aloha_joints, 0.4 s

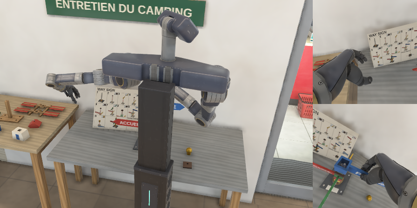R joints -19 39 -50 94 -1 -97 67, 403 145 1069, -1 13 -99, 100 8 0, 3, tips 14 35 125, 23 53 125, 6 54 125, -10 43 56, -22 42 51. L joints 60 71 81 39 -30 -96 -72, 314 683 1039, 15 -40 -91, -94 -35 0, 56, tips 15 -12 125, 24 -82 125, 6 -83 125, -10 -40 66, -21 -40 59. Torso joints 744. Base. Camera -1131 -315 1938, 84 26 -48, 31 -95 3
[1.052, 1.239, 1.416, 0.684, -0.519, -1.670, -1.256, 0.58, 0.015, -0.012, 0.125, 0.024, -0.082, 0.125, 0.006, -0.083, 0.125, -0.010, -0.040, 0.066, -0.021, -0.040, 0.059, -0.337, 0.673, -0.881, 1.645, -0.018, -1.693, 1.161, 0.03, 0.014, 0.035, 0.125, 0.023, 0.053, 0.125, 0.006, 0.054, 0.125, -0.010, 0.043, 0.056, -0.022, 0.042, 0.051, 0.744, 0.000, 0.000, 0.000]

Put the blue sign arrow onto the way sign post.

[1.059, 1.239, 1.415, 0.672, -0.520, -1.665, -1.253, 0.58, 0.015, -0.012, 0.125, 0.024, -0.083, 0.125, 0.006, -0.082, 0.125, -0.010, -0.040, 0.066, -0.021, -0.039, 0.059, -0.331, 0.621, -0.902, 1.604, -0.056, -1.617, 1.177, 0.00, 0.017, 0.052, 0.119, 0.021, 0.044, 0.122, 0.005, 0.047, 0.122, -0.010, 0.043, 0.055, -0.021, 0.042, 0.051, 0.744, 0.000, 0.000, 0.000]
